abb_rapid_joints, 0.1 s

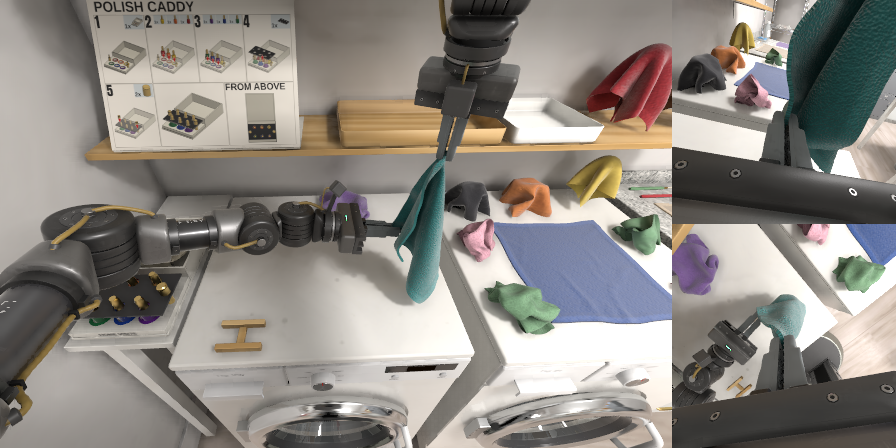R joints 145 16 -125 95 -73 43 9, 525 -195 357, 13 -7 -99, -50 -86 -1, 3. L joints 80 15 -102 83 4 18 -101, 571 -150 151, 3 -99 -15, -100 -3 0, 3. Torso joints 704. Base. Head -3 41. Camera 134 -5 557, 75 -4 -66, -5 -100 0
T_ROB_R: MoveAbsJ [145.3,16.1,-124.5,94.6,-73.3,42.6,9.4], vmax, fine, tool0;
T_ROB_R: g_MoveTo 3.2;
T_ROB_L: MoveAbsJ [79.7,14.7,-102.1,83.2,3.9,18.1,-101.4], vmax, fine, tool0;
T_ROB_L: g_MoveTo 2.6;
Set_torso [703.6];
Set_base [0.0,0.0,0.0];
Set_head [-3.0,41.3];

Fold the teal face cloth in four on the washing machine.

T_ROB_R: MoveAbsJ [145.3,16.1,-124.5,94.7,-72.2,41.9,6.0], vmax, fine, tool0;
T_ROB_R: g_MoveTo 0.8;
T_ROB_L: MoveAbsJ [81.9,16.0,-102.3,85.1,1.9,17.2,-100.0], vmax, fine, tool0;
T_ROB_L: g_MoveTo 1.3;
Set_head [-2.9,41.2];
